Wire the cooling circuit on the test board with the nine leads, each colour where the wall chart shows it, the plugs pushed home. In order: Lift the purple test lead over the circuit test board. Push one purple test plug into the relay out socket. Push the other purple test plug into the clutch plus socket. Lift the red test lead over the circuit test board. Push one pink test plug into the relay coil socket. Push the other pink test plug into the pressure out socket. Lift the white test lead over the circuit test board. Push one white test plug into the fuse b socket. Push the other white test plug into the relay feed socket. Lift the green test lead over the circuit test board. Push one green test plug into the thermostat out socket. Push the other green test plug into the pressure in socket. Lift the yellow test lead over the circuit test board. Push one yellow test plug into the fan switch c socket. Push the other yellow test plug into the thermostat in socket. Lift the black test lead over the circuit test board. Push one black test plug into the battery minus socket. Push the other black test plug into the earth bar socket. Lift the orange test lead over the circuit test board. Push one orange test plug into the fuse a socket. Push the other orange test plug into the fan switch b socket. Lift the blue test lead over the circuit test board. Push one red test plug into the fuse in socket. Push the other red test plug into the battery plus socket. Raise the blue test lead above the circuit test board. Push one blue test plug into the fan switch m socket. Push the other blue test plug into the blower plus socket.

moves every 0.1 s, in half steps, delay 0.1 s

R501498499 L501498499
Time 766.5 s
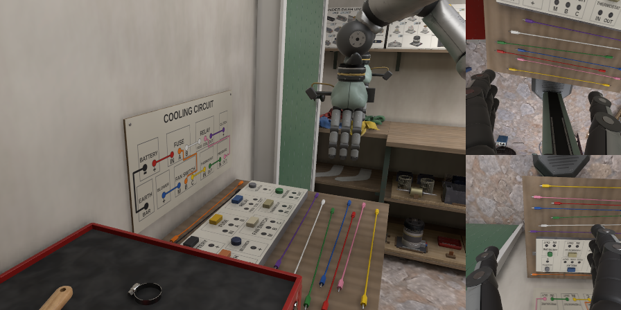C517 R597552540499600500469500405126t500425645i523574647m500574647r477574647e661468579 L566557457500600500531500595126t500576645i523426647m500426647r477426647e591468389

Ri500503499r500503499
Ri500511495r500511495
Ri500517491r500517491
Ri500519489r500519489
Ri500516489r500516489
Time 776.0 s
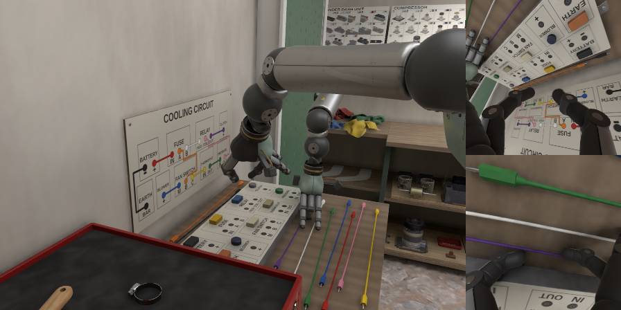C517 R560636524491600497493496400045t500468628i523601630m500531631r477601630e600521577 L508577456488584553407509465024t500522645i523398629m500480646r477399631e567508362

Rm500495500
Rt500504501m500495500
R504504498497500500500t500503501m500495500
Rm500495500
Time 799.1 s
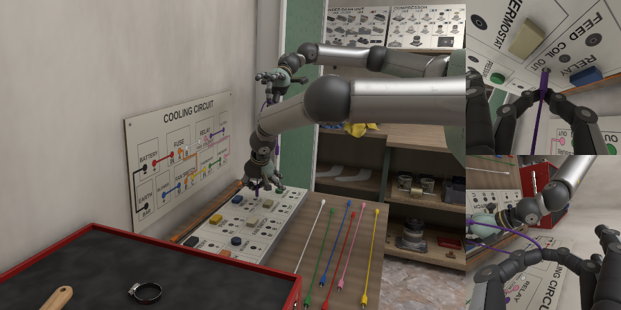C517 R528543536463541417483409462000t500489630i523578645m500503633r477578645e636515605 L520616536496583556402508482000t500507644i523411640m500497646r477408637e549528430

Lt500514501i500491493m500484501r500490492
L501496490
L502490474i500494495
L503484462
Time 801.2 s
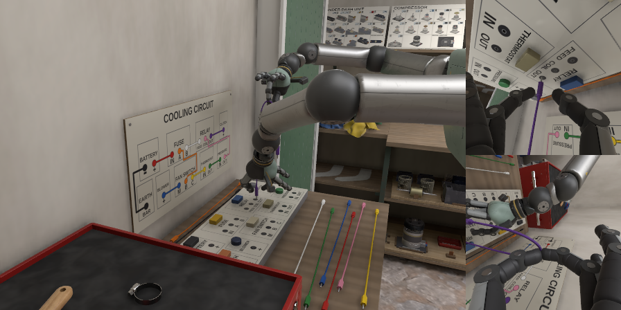C517 R528543537463541417483409462000t500489630i523578645m500503633r477578645e636515605 L521612522496583556402508481023t500522645i523402634m500481647r477398629e548524416

L532504498499472499500i500496496
R503494500 L529506513500474497500e501506517
R501478501 L518496525500480497500i500498498
R503458500 L505484532500486500500
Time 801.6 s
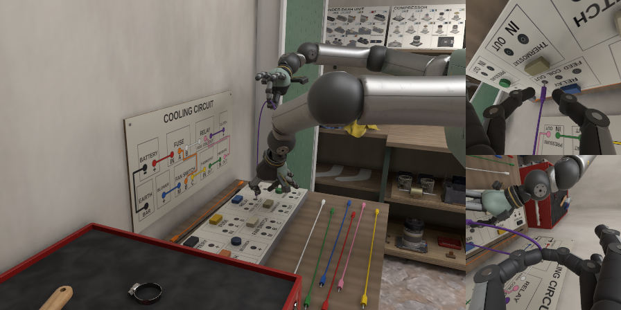C517 R528543536463541417483409462000t500489630i523578645m500503633r477578645e636515605 L527613521487583554407509463023t500522645i523398630m500481647r477398629e548524414

R504444498 L495480531500492500500
R504442498 L494482521
R504442498 L495486511
R504446498
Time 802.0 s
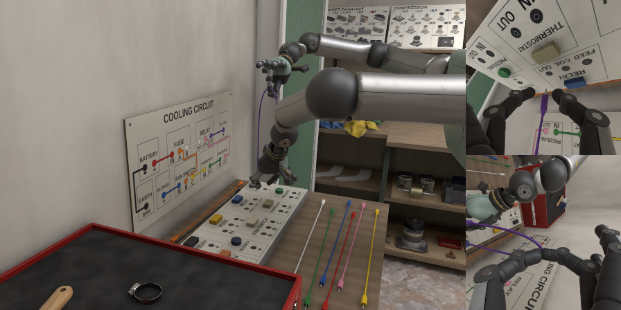C517 R528532537463541417483409462000t500489630i523578645m500503633r477578645e636511604 L526609528483583553410509457023t500522645i523398629m500481647r477398629e548523420

R504452498
R504462498
R503478497
hold
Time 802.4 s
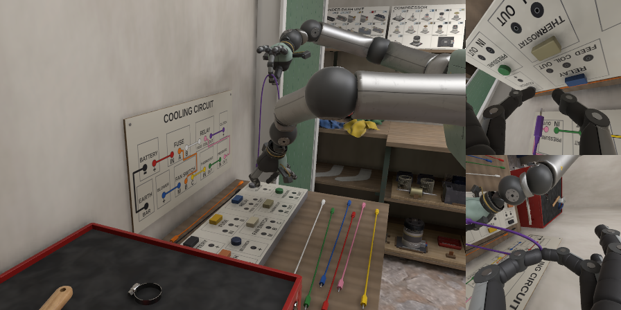C517 R529522537463541417483409462000t500489630i523578645m500503633r477578645e636507603 L526609528483583553410509457023t500522645i523398629m500481647r477398629e548523421

hold
R501498499
hold
L497488500500506500500
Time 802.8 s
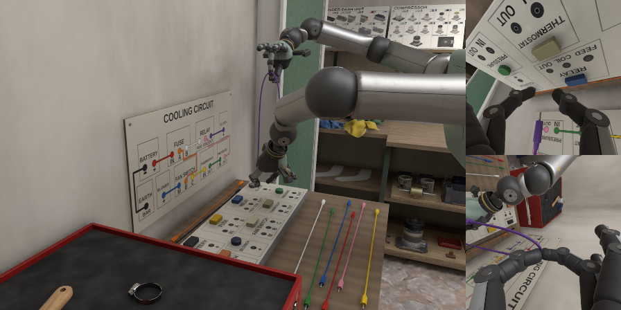C517 R529521538463541417483409462000t500489630i523578645m500503633r477578645e636507603 L526609528483583553410509457023t500522645i523398629m500481647r477398629e548523421

L490468507500518500500
L486452515500528500500
L482448522499530501500
L485456527500522500500
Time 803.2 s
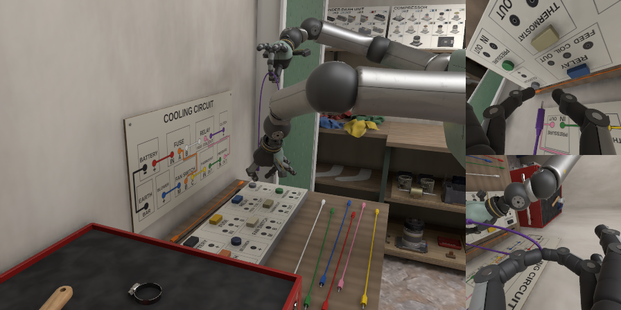C517 R529521538463541417483409462000t500489630i523578645m500503633r477578645e636507603 L524603530490584554406509468023t500522645i523398629m500481647r477398629e548520422

R503498497 L490470531500512500500
L495482526
hold
hold
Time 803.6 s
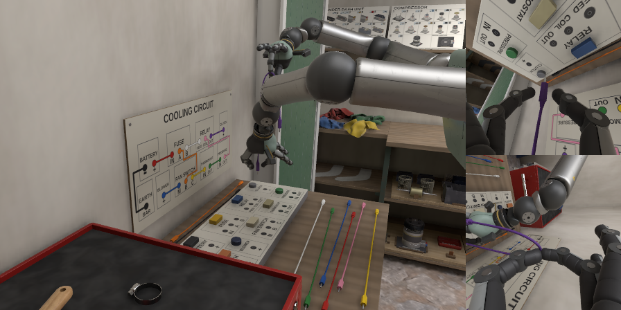C517 R529521538463541417483409462000t500489630i523578645m500503633r477578645e636507603 L521597537496584554403509479023t500522645i523398629m500481647r477398629e550517429

L501498496
hold
Lt500497500m500504500
L503498494t500495500m500506500
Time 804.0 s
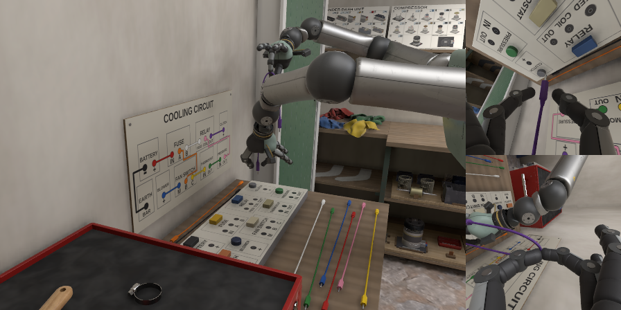C517 R529521537463541417483409462000t500489630i523578645m500503633r477578645e636507603 L521597537495584554403509478023t500522645i523398629m500481647r477398629e550517429

L501498493t500495500
Lt500495500m500506500
L501498496t500495500m500506500
Lt500495500m500506500
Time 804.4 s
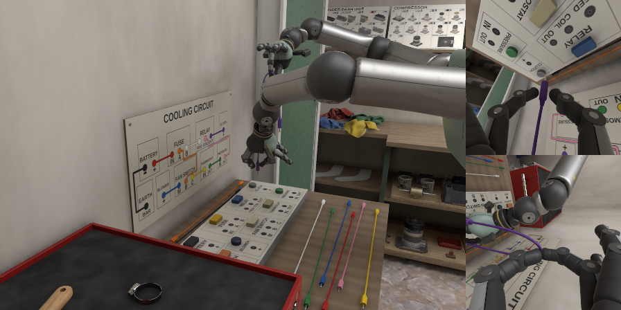C517 R529521538463541417483409462000t500489630i523578645m500503633r477578645e636507603 L521597537495584554403509478013t500517645i523398629m500486647r477398629e549517429

Lt500495500m500506500
L503500497t500492497i500502502m500513494r500502502
R501512496 L500512497501500501500t500483491i500504504m500527484r500506505
R497542494e496512502 L497536494501502501500t500475485i500506505m500537473
